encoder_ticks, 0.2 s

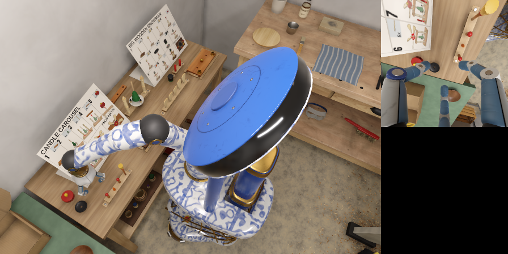R joints -55 26 -15 96 4 54 -126, 430 325 178, 10 1 -100, -96 27 -9, 64, tips 0 -40 146, 35 20 147, -35 20 146. Torso joints 538. Base. Camera -130 453 1281, 25 -45 -86, -87 -48 0
1427,2344,1874,3144,2099,2661,617,64,0,-40,146,35,20,147,-35,20,146,538,0,0,2048

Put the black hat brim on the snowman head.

1474,2463,1937,3053,2110,2645,429,64,0,-40,146,35,20,147,-35,20,146,539,0,0,2048
